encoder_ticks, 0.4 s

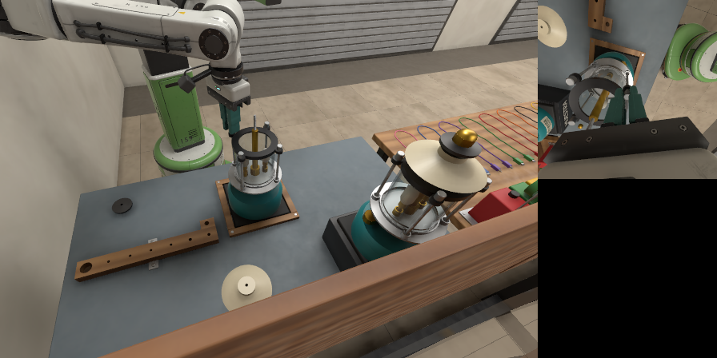R joints 71 103 -87 127 -78 85 136, 642 -42 265, 0 0 -100, -98 -17 0, 12. Torso joints 446. Base. Camera 1107 -257 637, -54 39 -75, 55 83 4
2858,3219,1059,3497,1163,3012,3594,12,446,0,0,2048

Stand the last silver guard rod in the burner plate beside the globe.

2855,3213,1047,3499,1152,3006,3597,9,446,0,0,2048
